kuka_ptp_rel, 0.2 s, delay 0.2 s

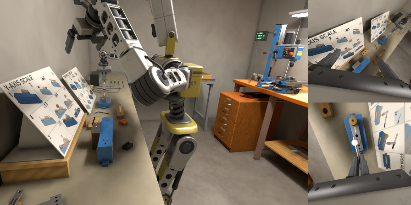R joints 93 79 -89 72 -83 95 -97, 406 -540 172, 0 14 -99, 100 0 0, 7. L joints 91 58 -40 106 -71 90 6, 423 189 452, 41 -62 -67, -79 -60 8, 110. Torso joints 451. Base. Camera 306 912 480, -20 -93 -32, -98 20 5

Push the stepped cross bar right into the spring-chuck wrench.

R: PTP_REL {A1 -0.25, A2 0.49, A3 0.21, A4 2.90, A5 0.16, A6 -0.40, A7 2.39}
R: GRIP(0.5)
